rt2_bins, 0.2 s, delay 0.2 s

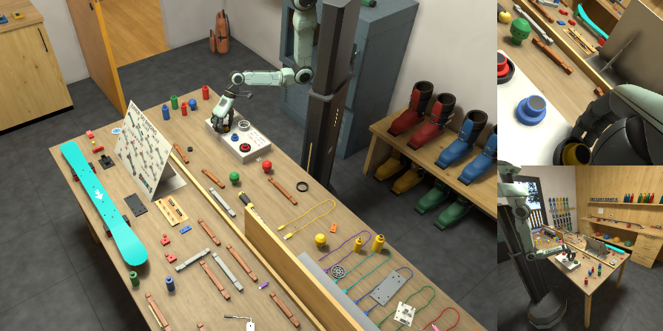R 284 344 899, 0 0 -100, 9 100 0, 52, tips 20 17 149, 31 88 150, 8 88 150, -13 51 67. Base. Camera -771 1651 2298, 40 -58 -71, -82 -57 0

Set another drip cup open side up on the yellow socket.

0 128 128 128 128 128 128 133 128 125 128 128 130 128 128 130 128 128 128 128 128 128 128
